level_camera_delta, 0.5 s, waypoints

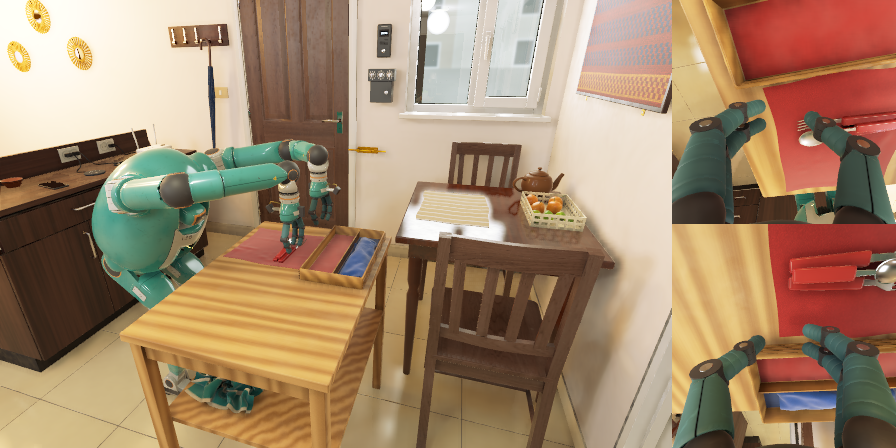R -144 514 1047, 1 100 0, 31 0 95, 41, tips 0 -30 146, 12 28 146, -12 28 147. L -62 507 1250, 2 100 -1, -51 0 -86, 43, tips 0 32 146, 12 -28 147, -12 -28 147. Base. Camera 1356, 0 39 92, 100 1 0

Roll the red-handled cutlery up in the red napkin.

R509510508500500499501t500500500i500500500m500500500 L499511498499489499497t500497500i500500500m500500500 B500500500
